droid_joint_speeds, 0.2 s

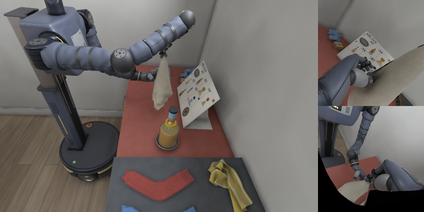R joints 93 12 -64 52 115 -108 -76, 559 -44 1178, 0 0 -100, -61 79 0, 0, tips 16 55 121, 25 49 125, 5 36 119, -10 43 56, -22 42 51. L joints 10 6 -42 107 -49 -50 139, 569 -10 978, 75 -64 -17, -65 -76 -1, 25, tips 17 -40 124, 21 -80 126, 4 -80 126, -12 -81 122, -27 -83 109. Torso joints 729. Base. Camera 508 -848 1572, 5 72 -69, 100 0 8

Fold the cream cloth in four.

[0.00, 0.00, 0.00, 0.00, 0.00, 0.00, 0.00, 1.00, 0.000, 0.000, 0.000, 0.000, 0.000, 0.000, 0.000, 0.000, 0.000, 0.000, 0.000, 0.000, 0.000, 0.000, 0.000, -0.01, -0.07, -0.03, -0.04, -0.07, -0.01, 0.01, 0.73, 0.000, 0.000, 0.000, 0.000, 0.000, 0.000, 0.000, 0.000, 0.000, 0.000, 0.000, 0.000, 0.000, 0.000, 0.000, 0.000, 0.000, 0.000, 0.00]
